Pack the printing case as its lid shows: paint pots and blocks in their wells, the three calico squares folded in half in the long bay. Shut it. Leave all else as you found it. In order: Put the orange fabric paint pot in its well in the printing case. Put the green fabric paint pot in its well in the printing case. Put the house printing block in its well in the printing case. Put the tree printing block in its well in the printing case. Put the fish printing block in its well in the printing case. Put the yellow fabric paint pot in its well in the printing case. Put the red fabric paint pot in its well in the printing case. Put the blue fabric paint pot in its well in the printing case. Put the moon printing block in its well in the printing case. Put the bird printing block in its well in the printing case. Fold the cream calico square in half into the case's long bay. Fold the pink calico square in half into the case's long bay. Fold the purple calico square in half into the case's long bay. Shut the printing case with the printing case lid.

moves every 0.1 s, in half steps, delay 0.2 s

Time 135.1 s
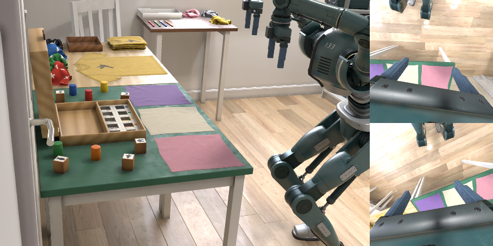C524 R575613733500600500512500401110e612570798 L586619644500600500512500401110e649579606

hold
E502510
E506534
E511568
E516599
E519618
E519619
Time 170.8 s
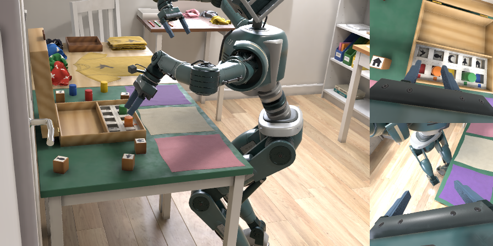C524 R504633784553574459438500421110e549593822 L460671637448584485472500596051e527620580

L528502412
L529502415499500497500
L529504417499500496504
L525512426
L519520439e558540505
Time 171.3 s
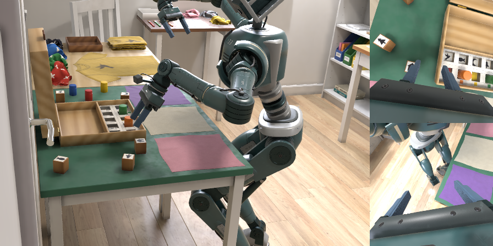C524 R504633784553574459438500421110e549593822 L468672613451586487473500596058e552637574

L511522462
L505520485
L501512496
L500504500
L500502500501500498500
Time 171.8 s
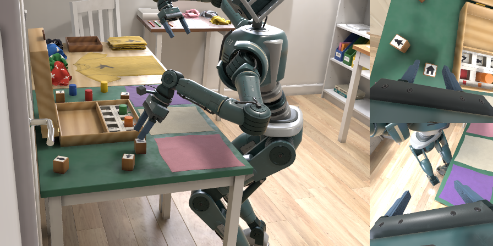C524 R504633784553574459438500421110e549593822 L471677604451586486473500596058e562643574

hold
hold
L499508502
L499520504498502499497
L501536503498504499500
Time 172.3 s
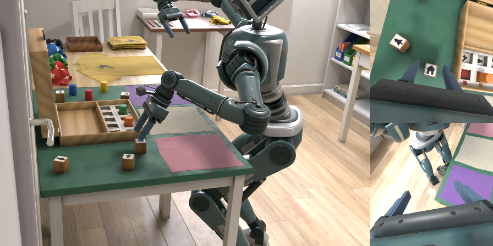C524 R504633784553574459438500421110e549593822 L471678604452587487473500596058e561642574

L501546503500504500500
L501542503e508504501
L500528500500502500500e506508502
L500512500
hold
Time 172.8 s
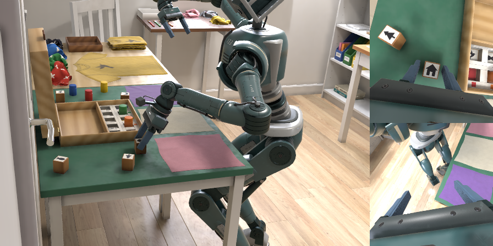C524 R504633783553574459438500421110e549593822 L471687605452587487476501597055e563643574

hold
L500500500500500500497
hold
L500500500500500500497
hold
L500500500500500500497
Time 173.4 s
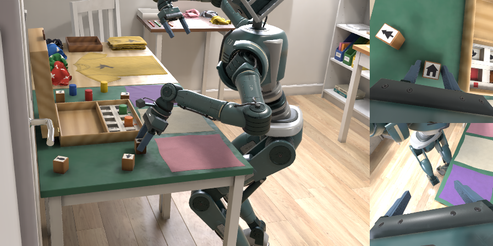C524 R504633784553574459438500421110e549593822 L471688605452587487476501597049e563643574

hold
L500500500500500500497
hold
L500500500500500500497
hold
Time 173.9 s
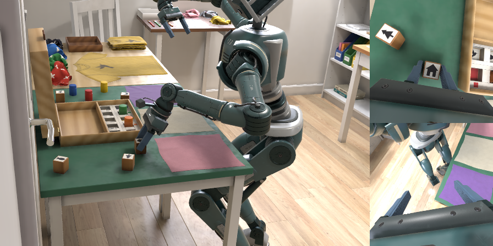C524 R504633784553574459438500421110e549593822 L471688605452587487476501597043e563643574

L500500500500500500497
hold
L500500500500500500497
hold
hold
hold
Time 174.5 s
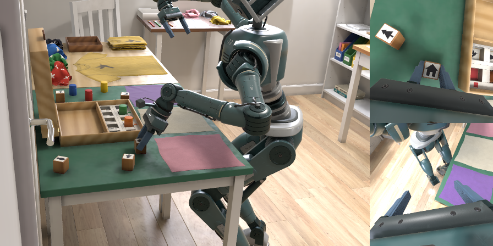C524 R504633784553574459438500421110e549593822 L471688605452587487476501597036e563643574

L500488500
L500470500502500501500
L499446502
L499428504
L494428513
L485442526e454484497
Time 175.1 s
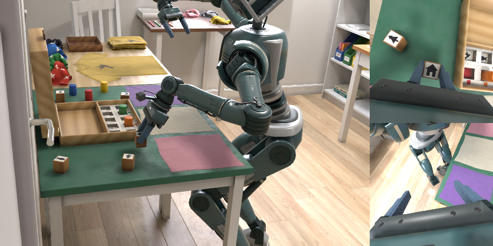C524 R504633783553574459438500421110e549593822 L471677605451587488476500597036e562642574

L471466547500498500500
L461486565
L456498574500498500500
L455498575500498500500
L457496576500498500500
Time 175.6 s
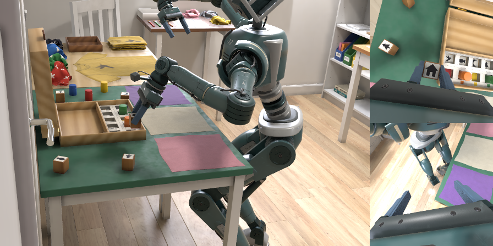C524 R504633784553574459438500421110e549593822 L463669619452587487474500597036e543631574

L457498576500498500500
L454498577502498501500
L455496575502498501500
L457496576
L457496576500498500500e428458562
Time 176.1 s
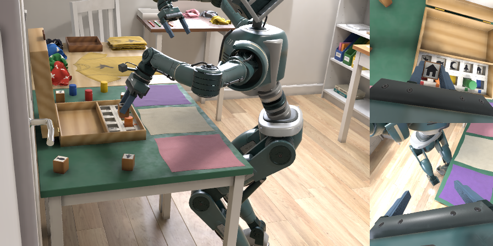C524 R504633783553574459438500421110e549593822 L451668640452587486472500596036e519615585

L461498577e433462566
L463498578e439472568
L466500579e442482571
L466500581e447484573
L466502581
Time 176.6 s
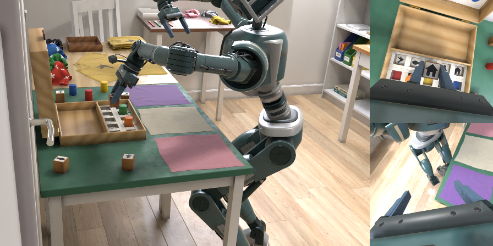C524 R504633783553574459438500421110e549593822 L440668661452587486471500596036e500607603

L467502577
L469504578
L472514569
L480536546
L490556522
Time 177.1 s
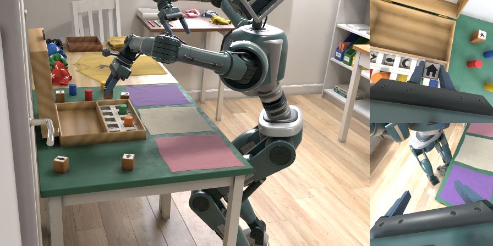C524 R504633784553574459438500421110e549593822 L431670682453587485471500596036e489606623

L496554507
L499538502e496510507
L501518498
hold
hold
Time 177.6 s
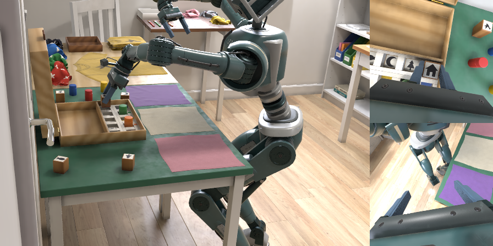C524 R504633784553574459438500421110e549593822 L430681685452587486471500596036e486610628

L500500500
hold
L500502500500498500500
L498506499
L498510499
L498512499
L500512500
L500514500
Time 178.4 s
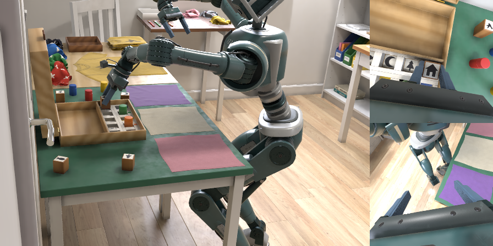C524 R504633784553574459438500421110e549593822 L430683685452587485470500596036e486611628

L500514500
L500512500
L500508500
hold
L500500500500498500504
